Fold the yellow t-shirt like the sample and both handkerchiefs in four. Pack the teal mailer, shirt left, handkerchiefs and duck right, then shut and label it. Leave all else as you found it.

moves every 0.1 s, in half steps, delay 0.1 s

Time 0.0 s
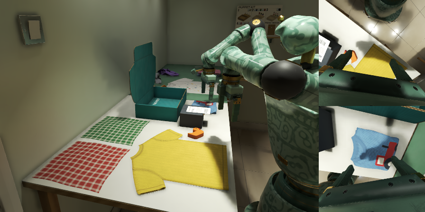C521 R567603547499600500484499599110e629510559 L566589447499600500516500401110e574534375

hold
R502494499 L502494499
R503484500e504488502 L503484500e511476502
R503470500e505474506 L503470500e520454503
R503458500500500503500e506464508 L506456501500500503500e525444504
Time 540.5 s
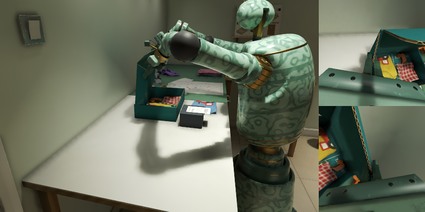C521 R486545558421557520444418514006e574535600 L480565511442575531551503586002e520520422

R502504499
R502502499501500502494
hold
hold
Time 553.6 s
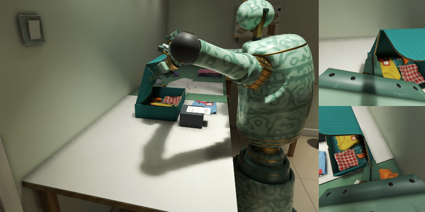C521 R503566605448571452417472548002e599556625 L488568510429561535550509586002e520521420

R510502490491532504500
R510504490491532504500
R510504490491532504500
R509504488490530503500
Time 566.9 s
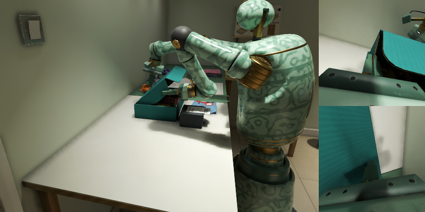C521 R486591556479598507405478521000e565533579 L503585511403512519519496598002e523518481

R504502499
hold
hold
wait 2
R503500500
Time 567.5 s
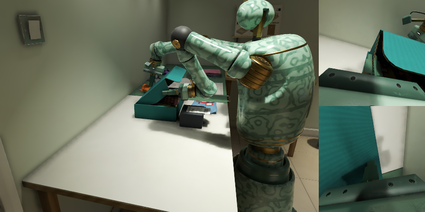C521 R486591556479598507405478521000e565533580 L503585511403512519519496598002e523518481

R504502499
R504502499
R503502498
R504504499
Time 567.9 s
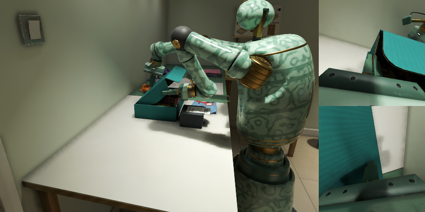C521 R487592556479598507405478521000e565533580 L503585511403512519519496598002e523517481

R500498500
R500498500
hold
hold
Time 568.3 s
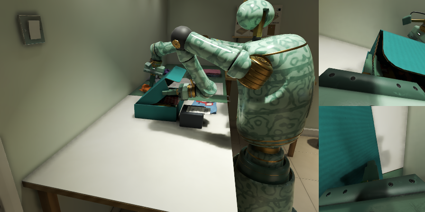C521 R487592556479598507405478521000e565533580 L503585511403512519519496598002e523518481

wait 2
L500500497500500500528
hold
L503498498500498500500
L509496498500496497503
L516496498499492496500
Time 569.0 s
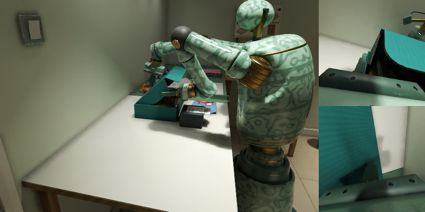C521 R487592556479598507405478521000e565533580 L504585510402513518518496598033e524517482

L522496496498488494503
L530496497497486490500
L536494495498482484500
L538494494499480478500
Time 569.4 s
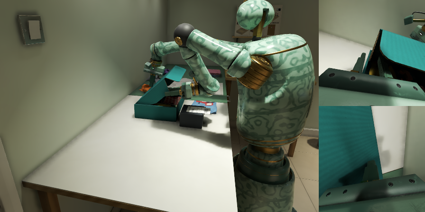C521 R487592556479598507405478521000e565533580 L510584510402521508507496600036e528513486

L538494494498480474500e500488483
L537494500498486474500e492492476
L538494507498492474497e488496474
L539492518496500475500
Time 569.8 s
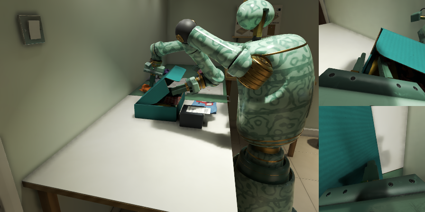C521 R487592556479598507405478521000e565533580 L518583510408538497496497600033e527511482

L540490530496506475500
L540488537498508477500
L537486540498508477500
L533486540496508475500
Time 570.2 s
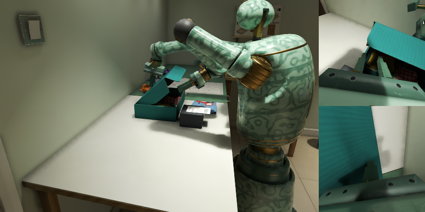C521 R487592556479598507405478521000e565533580 L525581516415552500500500600033e526511479

L530484537498510474497e477526480
L528480537498510474500
L525478536498510474500
L522474536498510474500
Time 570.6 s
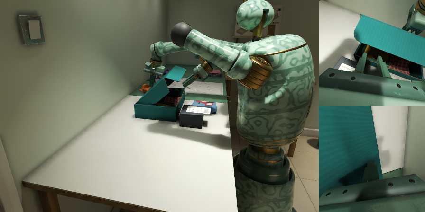C521 R487591556479598507405478521000e565533581 L532578524426568504507502600030e522515476

L518474534498510474500
L512474533498510474500
L505474534497510472500
L500474530498510474500
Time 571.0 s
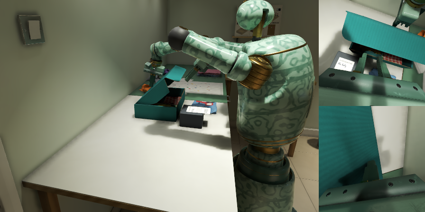C521 R487591556479598507405478521000e565533580 L535572531441581507514502599030e519520473

L496474528499508476500
L495478524500506480500
L493482518498506484500
L494486512500504490500
